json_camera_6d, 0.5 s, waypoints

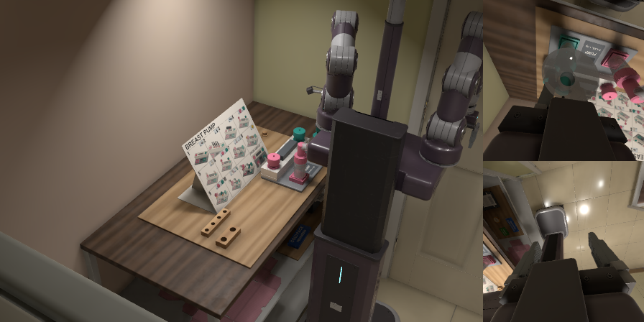R 785 -78 2014, 0 81 58, 85 31 -43, 94. L 326 -157 2270, -20 70 69, -48 54 -69, 32. Base. Camera 2250, 0 -81 -58
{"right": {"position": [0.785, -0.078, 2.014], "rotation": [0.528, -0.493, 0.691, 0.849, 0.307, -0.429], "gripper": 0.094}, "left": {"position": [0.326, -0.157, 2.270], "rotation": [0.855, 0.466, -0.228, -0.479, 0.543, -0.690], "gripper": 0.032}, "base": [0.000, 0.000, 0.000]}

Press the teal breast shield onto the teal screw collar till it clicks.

{"right": {"position": [0.785, -0.078, 2.014], "rotation": [0.528, -0.494, 0.691, 0.849, 0.306, -0.430], "gripper": 0.094}, "left": {"position": [0.325, -0.157, 2.272], "rotation": [0.909, 0.391, -0.143, -0.378, 0.632, -0.677], "gripper": 0.022}, "base": [0.000, 0.000, 0.000]}
